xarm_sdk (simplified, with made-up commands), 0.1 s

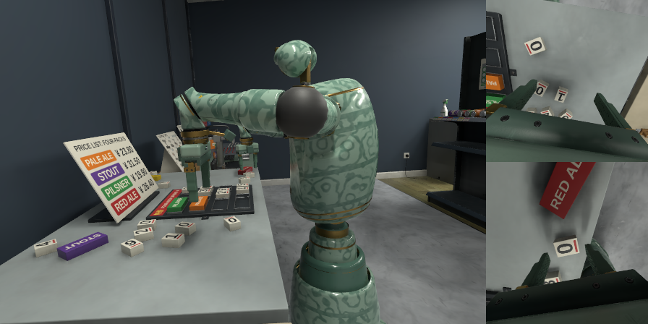R 352 -351 907, 0 -1 -100, -88 -48 1, 68. L 401 387 1002, 0 -1 -100, 0 100 -1, 110. Base. Camera 205 1041 1188, 12 -98 -18, -99 -11 -7
right.set_servo_cartesian([352.3, -351.4, 907.2, 179.6, -0.2, -61.2])
right.set_gripper_position(524)
left.set_servo_cartesian([401.4, 387.2, 1002.4, -179.6, 0.3, 180.0])
left.set_gripper_position(850)
base.move(0.0, 0.0, 0.0)

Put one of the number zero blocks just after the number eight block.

right.set_servo_cartesian([352.1, -351.0, 893.3, 179.7, -0.2, -60.7])
left.set_servo_cartesian([401.4, 386.9, 1002.5, -179.6, 0.3, 180.0])
